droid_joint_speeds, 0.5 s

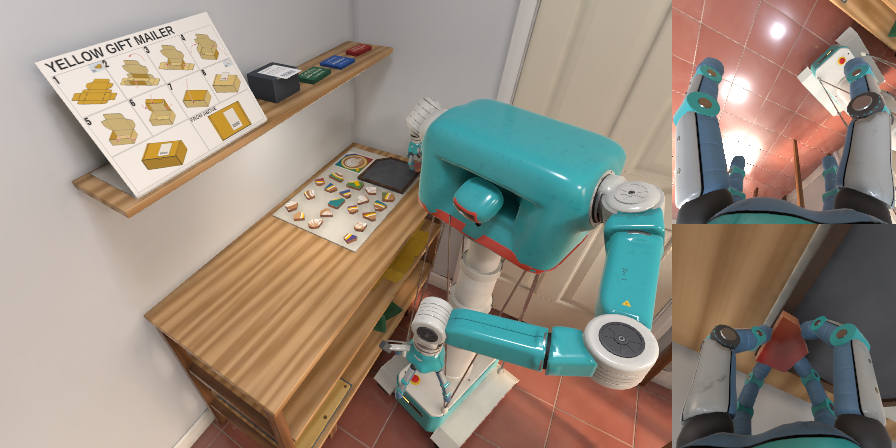R joints -56 -1 77 94 50 -93 -6, -304 -536 864, -6 7 -100, 3 -100 -7, 31, tips 0 -23 123, 28 0 123, 0 21 122, -27 0 122. L joints 71 38 -78 92 -101 79 -23, 461 139 952, 0 0 -100, 0 -100 0, 126, tips 0 73 123, 73 0 123, 0 -73 123, -73 0 123. Torso joints 557. Base. Camera 851 364 1797, -45 -60 -66, -77 63 -5

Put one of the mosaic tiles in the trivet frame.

[0.01, 0.00, -0.01, -0.03, -0.02, 0.03, -0.01, 0.87, 0.000, -0.021, 0.012, 0.028, 0.002, 0.014, 0.000, 0.027, 0.016, -0.028, 0.002, 0.014, 0.00, 0.00, 0.00, 0.00, 0.00, 0.00, 0.00, 0.00, 0.000, 0.000, 0.000, 0.000, 0.000, 0.000, 0.000, 0.000, 0.000, 0.000, 0.000, 0.000, 0.000, 0.000, 0.000, 0.000]
